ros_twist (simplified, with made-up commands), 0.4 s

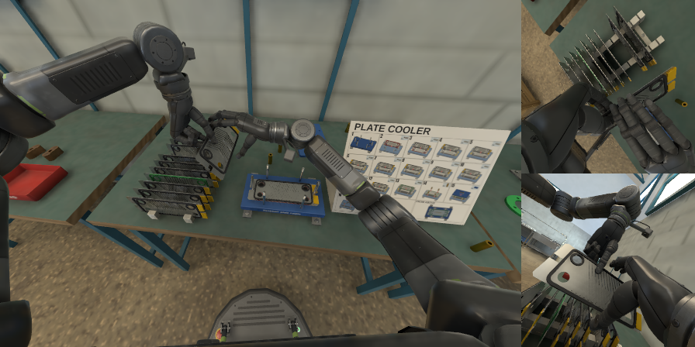R 510 83 217, 9 81 -58, 14 57 81, 96, tips 15 -18 121, 21 111 122, 4 111 123, -12 112 119, -29 109 99. L 482 114 239, -11 -64 -76, -12 -75 65, 0, tips 15 -40 124, 23 -54 125, 5 -53 125, -10 -43 56, -22 -42 51. Base. Head -3 46. Camera 92 -3 537, 66 -3 -75, -5 -100 0

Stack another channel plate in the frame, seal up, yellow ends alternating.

right_twist: {linear: {x: 0.002, y: 0.023, z: -0.019}, angular: {x: 0.00, y: 0.00, z: 0.00}}
right_gripper: {position: 0.096}
right_thumb: {thumb_x: 0.000, thumb_y: 0.000, thumb_z: 0.000}
right_index: {index_x: 0.000, index_y: 0.000, index_z: 0.000}
right_middle: {middle_x: 0.000, middle_y: 0.000, middle_z: 0.000}
right_ring: {ring_x: 0.000, ring_y: 0.000, ring_z: 0.000}
right_little: {little_x: 0.000, little_y: 0.000, little_z: 0.000}
left_twist: {linear: {x: 0.000, y: 0.001, z: 0.000}, angular: {x: 0.00, y: 0.00, z: 0.00}}
left_gripper: {position: 0.000}
left_thumb: {thumb_x: 0.000, thumb_y: 0.000, thumb_z: 0.000}
left_index: {index_x: 0.000, index_y: 0.000, index_z: 0.000}
left_middle: {middle_x: 0.000, middle_y: 0.000, middle_z: 0.000}
left_ring: {ring_x: 0.000, ring_y: 0.000, ring_z: 0.000}
left_little: {little_x: 0.000, little_y: 0.000, little_z: 0.000}
cmd_vel: {linear: {x: 0.000, y: 0.000}, angular: {z: 0.000}}
head: {pan: 0.00, tilt: 0.00}
